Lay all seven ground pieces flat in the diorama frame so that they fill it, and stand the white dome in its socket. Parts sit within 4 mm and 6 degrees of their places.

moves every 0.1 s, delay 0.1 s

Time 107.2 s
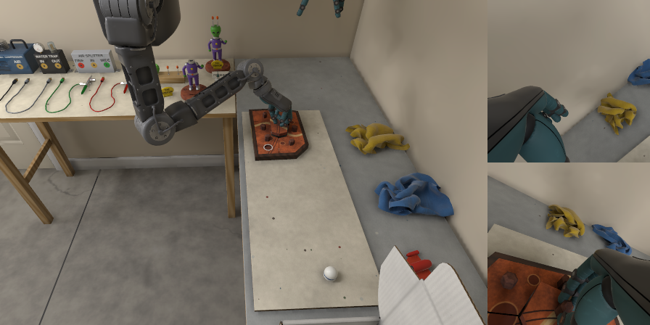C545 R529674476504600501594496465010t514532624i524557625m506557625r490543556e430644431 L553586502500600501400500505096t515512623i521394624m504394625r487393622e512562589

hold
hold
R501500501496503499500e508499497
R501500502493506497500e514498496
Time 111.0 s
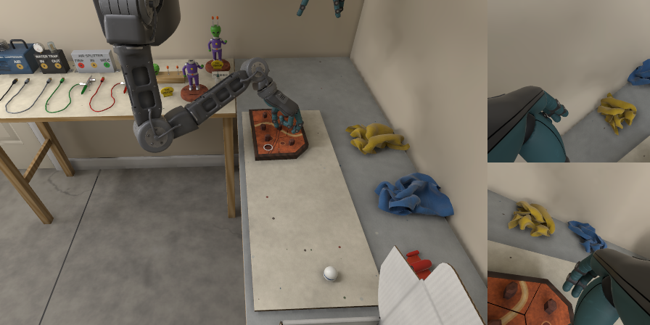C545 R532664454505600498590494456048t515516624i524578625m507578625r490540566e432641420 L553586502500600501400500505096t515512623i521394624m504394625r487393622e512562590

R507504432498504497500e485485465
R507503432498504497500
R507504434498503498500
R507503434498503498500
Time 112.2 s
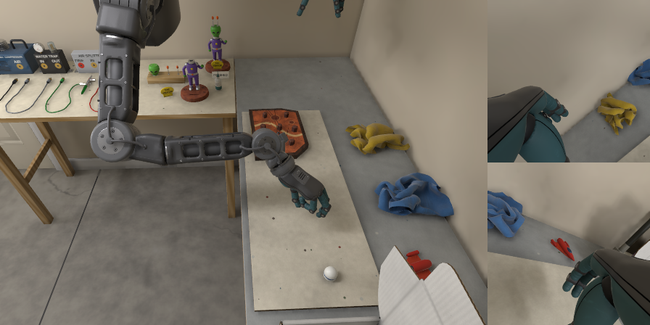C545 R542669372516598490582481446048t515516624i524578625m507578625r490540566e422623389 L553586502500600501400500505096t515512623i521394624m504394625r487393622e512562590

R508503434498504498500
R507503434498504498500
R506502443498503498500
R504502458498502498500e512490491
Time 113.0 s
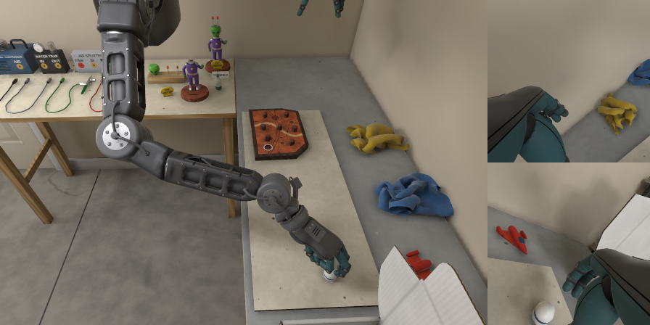C545 R546670337519597486577476441048t515516624i524578625m507578625r490540566e430615382 L553586502500600501400500505096t515512623i521394624m504394625r487393622e512562589

hold
R504506499
R508513499
R511520500500500499500t501505500i499498500m500498500
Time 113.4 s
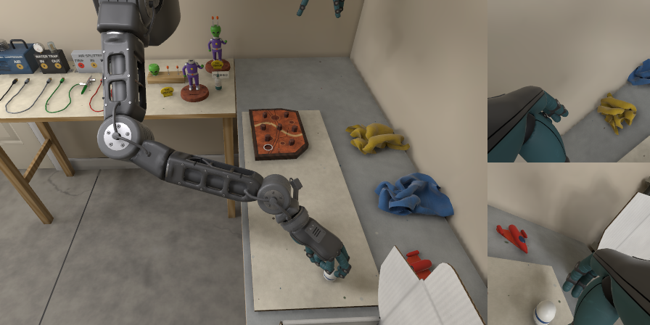C545 R546672336519597485577476441048t515516624i524578625m507578625r490540566e431615382 L553586502500600501400500505096t515512623i521394624m504394625r487393622e512562590

R511521501i500495500m500496500
R508520501t500504500m500496500
R507516501t500503500i500495500m500496500
R504509501t500503500i500495500m500496500
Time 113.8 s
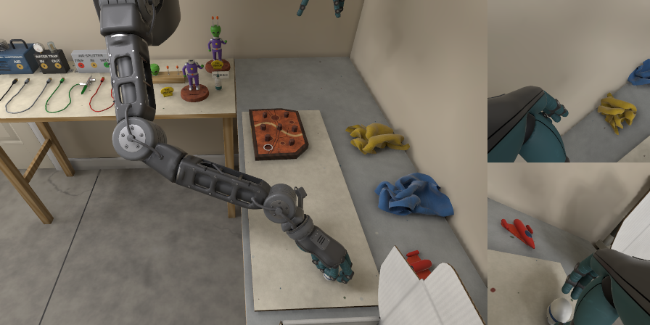C545 R550680337520597486577475441039t515520624i524574625m507574625r490540566e437619386 L553586502500600501400500505096t515512623i521394624m504394625r487393622e512562589

Rt500503500i500495500m500496500
R500500500t500503500i500495500m500496500
Rt500503500i500495500m500496500
Rt500503500i500495500m500496500
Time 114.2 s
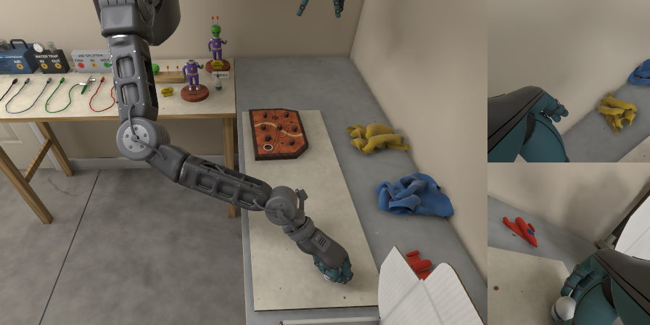C545 R551681337520597485577475441030t515523624i524567625m507569625r490540566e439620387 L553586502500600501400500505096t515512623i521394624m504394625r487393622e512562589

Rt500498500i499500500m500496500
Rt499500500i500499500m499500500
Rt500505499i500497499m500499499
Rt501510499i500494499m500497499r500500497
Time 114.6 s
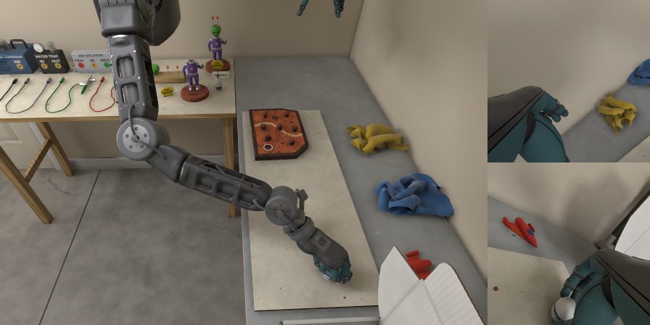C545 R551681337520597485577475441029t515523624i524566626m506567625r490540566e439620387 L553586502500600501400500505096t515512623i521394624m504394625r487393622e512562590

Rt501508499i499496499
Rt501508499i499495499m500496499r500500497
Rr500500497
hold
R500499500r500500497
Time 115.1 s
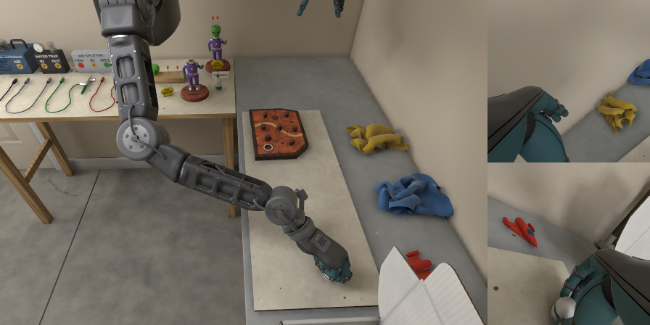C545 R551681337520597485577475441026t515525624i524565626m507566625r490540561e438620387 L553586502500600501400500505096t515512623i521394624m504394625r487393622e512562590

R500495500
R500489500r500501497
R500481500
R500476500
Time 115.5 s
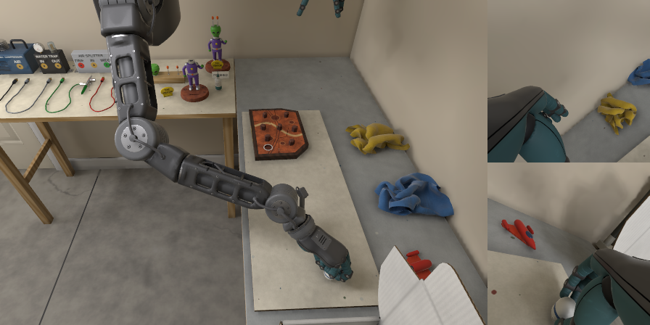C545 R551679337520597485577475441026t515524624i524565626m507566625r490541558e438619386 L553586502500600501400500505096t515512623i521394624m504394625r487393622e512562590

R500477500r500501498
R500483500
R500491500
hold
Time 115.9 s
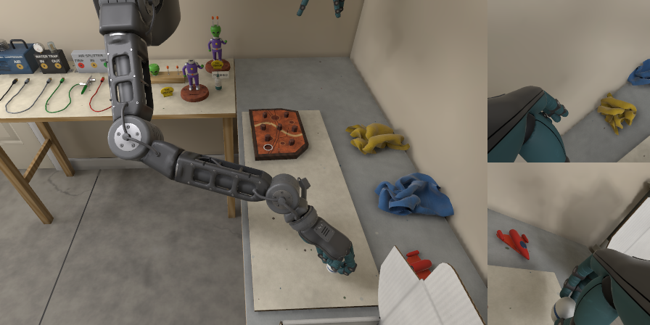C545 R551671337520597485577475441026t515524624i524565626m507566625r490542556e436617384 L553586502500600501400500505096t515512623i521394624m504394625r487393622e512562590

hold
hold
R498494507500498500500
R495489516500496500500
R489490534500490500500
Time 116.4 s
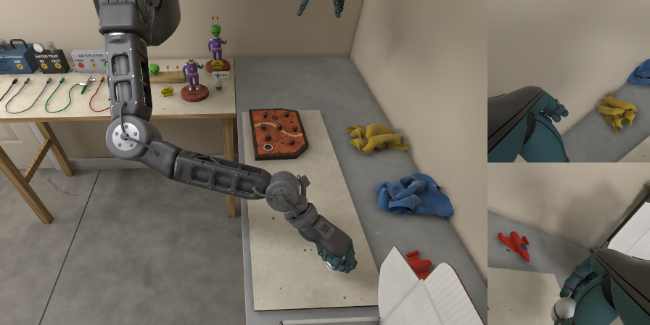C545 R551669339521597486578475443026t515524624i524565626m507566625r490542556e435616383 L553586502500600501400500505096t515512623i521394624m504394625r487393622e512562590

R485496551500485501500e468492492
R482500562500481501500t501509498r500501500e466490492
R481500565500481500500t501510498i499494499m500496499e469489494
R481500566501480500500t501512497i499494498e473489495
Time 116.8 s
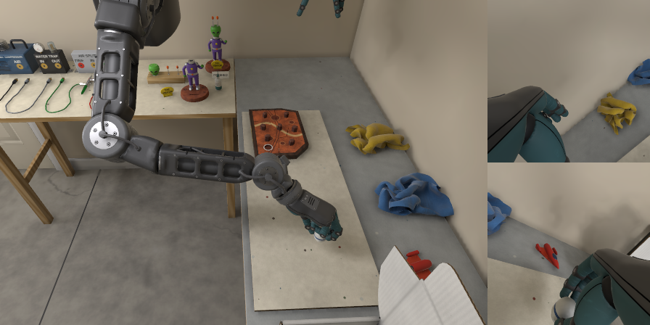C545 R545667359522597489588475460026t515525624i524565626m507566625r490543556e424614380 L553586502500600501400500505096t515512623i521394624m504394625r487393622e512562589

R481501566501480500500m499495498e477489495
R481501565501480500500e482489495
R481500565501481500500e486488495
R481500565501481501500e490489495
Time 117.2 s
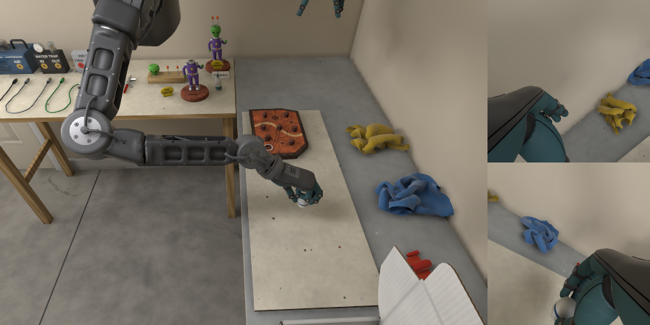C545 R537667385525597496596475485026t515525624i524565625m506566625r490543556e414610379 L553586502500600501400500505096t515512623i521394624m504394625r487393622e512562589

R481500564500480500500e494490495
R481500564500480500500
R481500564501481500500
R481500564501481501500
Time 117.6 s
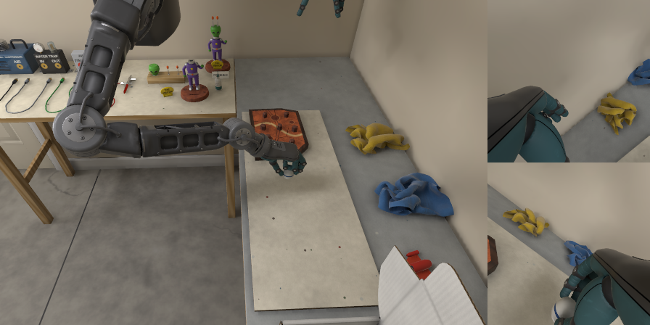C545 R529667411525597502596475511026t515525624i524565625m506566625r490543556e411606377 L553586502500600501400500505096t515512623i521394624m504394625r487393622e512562589

R481500564501481500500
R482500564500480500500
R482501562500481500500
R485508552500484500500
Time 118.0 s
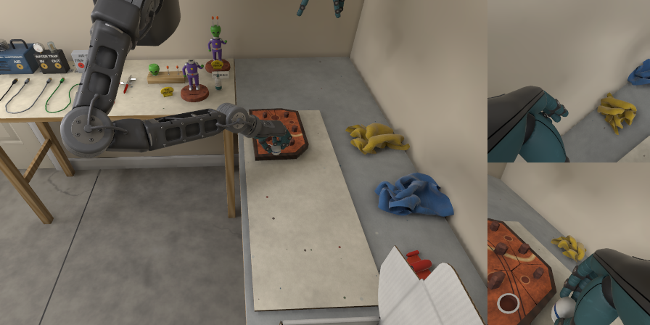C545 R522667437523597508590476537026t515525624i524565625m506566625r490543556e413607377 L553586502500600501400500505096t515512623i521394624m504394625r487393622e512562589

R488517539501488500500
R494519522
R498513508
R500507500500499500500
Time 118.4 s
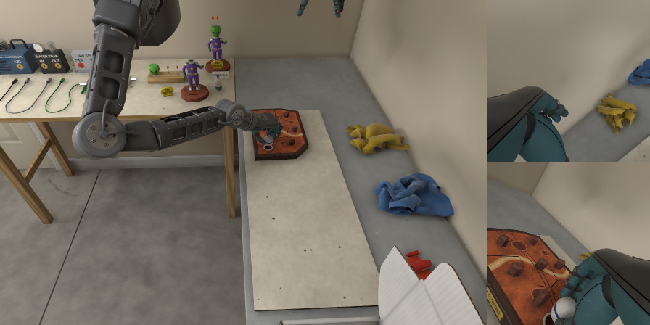C545 R518673451522597512584475548026t515525624i524565625m506566625r490543556e417612380 L553586502500600501400500505096t515512623i521394624m504394625r487393622e512562589

hold
hold
hold
R503502500500501509500
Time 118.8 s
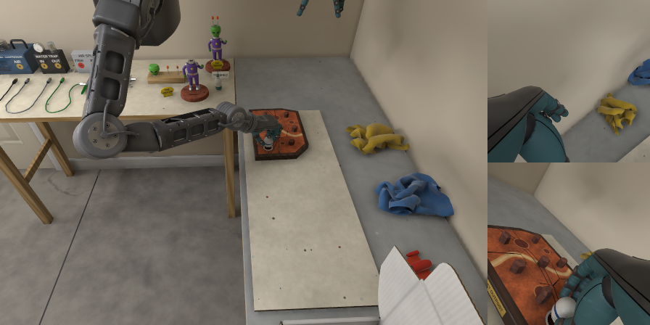C545 R518674451521597512583475549026t515525624i524565625m506566625r490543556e417612380 L553586502500600501400500505096t515512623i521394624m504394625r487393622e512562589

R505504499499501517500
R509503498498500521500
R507504499499500519500
R505504500499500515500
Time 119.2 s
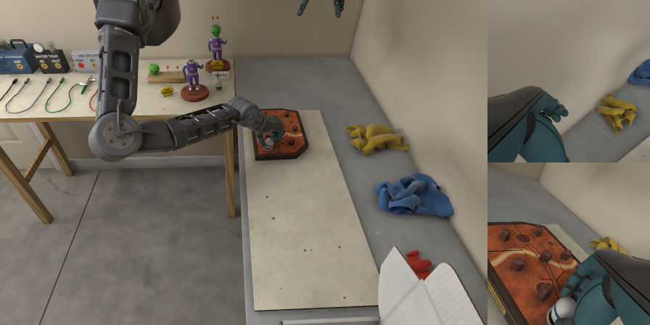C545 R519675451500599510587495549026t515525624i524565625m506566625r490543556e426612379 L553586502500600501400500505096t515512623i521394624m504394625r487393622e512562589

R503504501499500510500t500511497m501496499
R502503501
R501503500500500499500
R498502500501500492500
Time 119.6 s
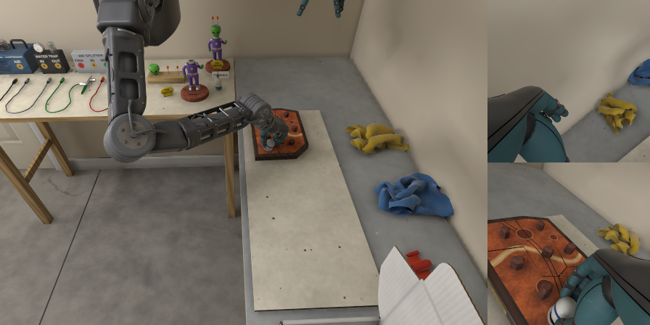C545 R520677451488599510587505549026t515525624i524565625m507566625r490543556e433614381 L553586502500600501400500505096t515512623i521394624m504394625r487393622e512562589

R496502499501500487500
R494502499501500484500
R493503500501500484500
R494503500501500485500
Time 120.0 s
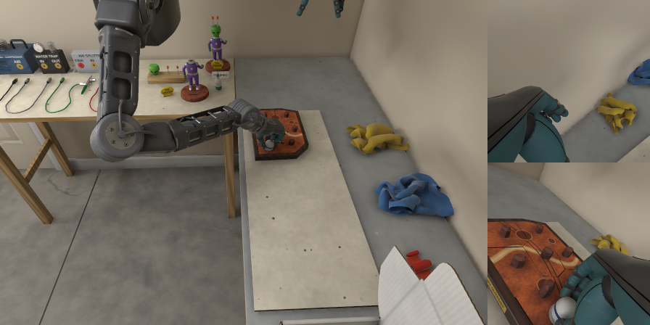C545 R519678451506599511587489549026t515525624i524565625m507566625r490543556e426612379 L553586502500600501400500505096t515512623i521394624m504394625r487393622e512562590

R495502500501500489500
R497501500501500494500
hold
hold
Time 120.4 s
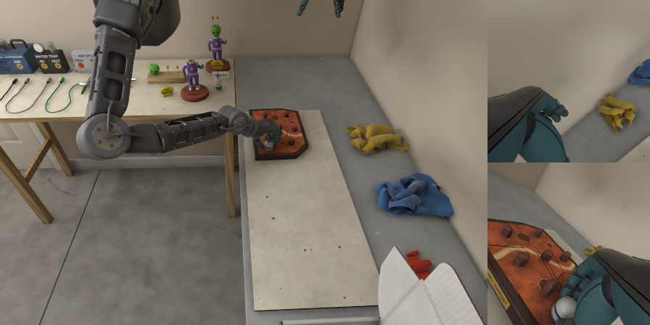C545 R518678451519597512584477549026t514525624i524565625m507567625r490543556e419613380 L553586502500600501400500505096t515512623i521394624m504394625r487393622e512562590

hold
R500500500t501508499i499495499m499496499
Rt500503500i500498500m500499500
Rt500499500i500501500m500501500
Rt500497500i500503500m501503500
Rt500495500i500505500m500504500
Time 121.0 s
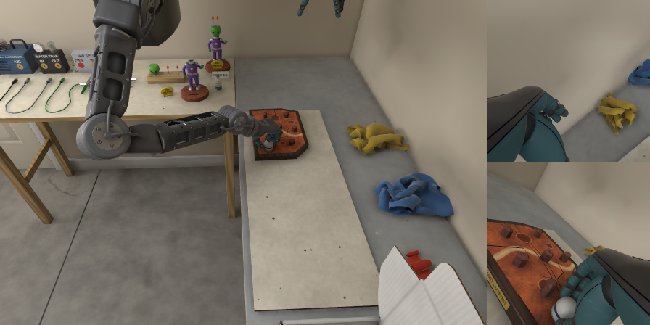C545 R518678451519597512585478549027t514525624i524566626m507568626r490543556e419613380 L553586502500600501400500505096t515512623i521394624m504394625r487393622e512562590

hold
hold
Rt500496500
Rt500496500
Rt500495500
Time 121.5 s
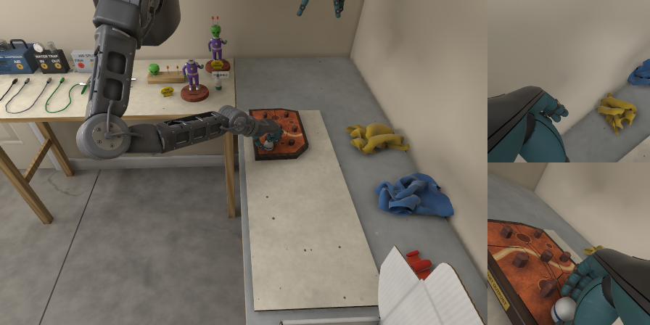C545 R518678451519597512585478549035t514522624i524571626m507572626r490543556e419613380 L553586502500600501400500505096t515512623i521394624m504394625r487393622e512562589

R500500500t500491500i500506499m500506499r500499502
R499496500t501489501i500507500r500499505
R498490500t501489501m500505500r500499505
R498480499t501496500r500499505
R497472500499500500500t500503500r500499505
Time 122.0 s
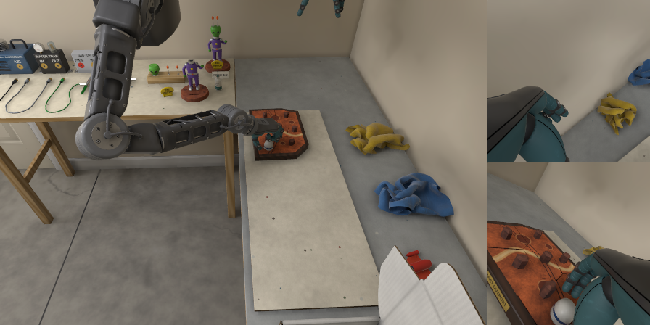C545 R518676451519597512585478548051t515511624i524577626m507577625r490542560e418612380 L553586502500600501400500505096t515512623i521394624m504394625r487393622e512562589

R492466503497500503500t500505500r500499504
R487465508496500507500r500499503
R484465513494500510500t500502500
R482469516493499512500
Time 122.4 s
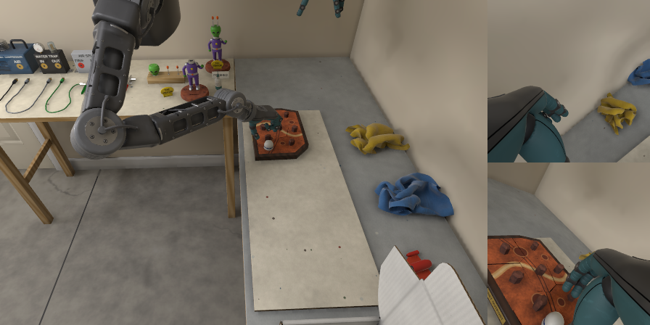C545 R514664452515598509585483549049t515514624i524578626m507578625r490541565e419607376 L553586502500600501400500505096t515512623i521394624m504394625r487393622e512562590

R484476515493499510500
R489484510495500507500
R494492505497500504500
hold
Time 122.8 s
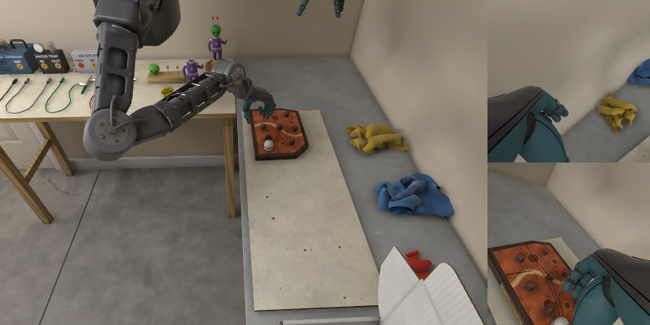C545 R508654457502600500586498550048t515515624i524578626m507578625r490540566e425608376 L553586502500600501400500505096t515512623i521394624m504394625r487393622e512562589

hold
hold
hold
hold
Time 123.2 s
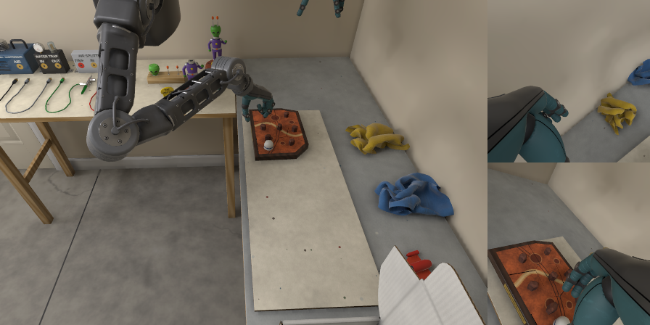C545 R507653457500600499586500550048t515515624i524578626m507578625r490540566e426609377 L553586502500600501400500505096t515512623i521394624m504394625r487393622e512562589

hold
hold
hold
hold
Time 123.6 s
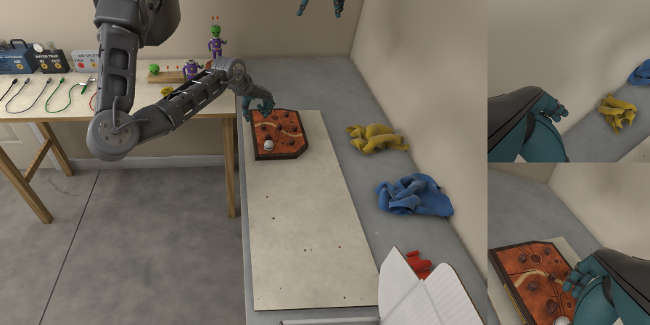C545 R507653457500600499586500550048t515515624i524578626m507578625r490540566e426609377 L553586502500600501400500505096t515512623i521394624m504394625r487393622e512562589

hold
hold
hold
hold
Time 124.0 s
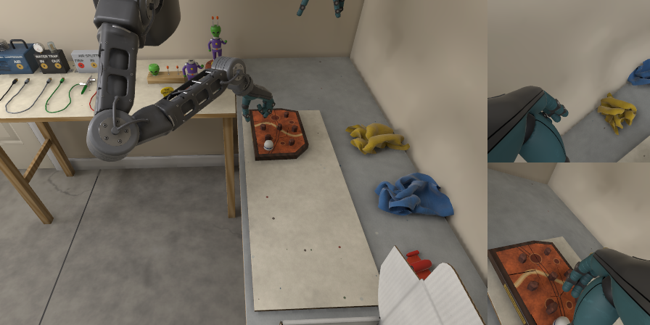C545 R507653457500600499586500550048t515515624i524578626m507578625r490540566e426609377 L553586502500600501400500505096t515512623i521394624m504394625r487393622e512562589

done
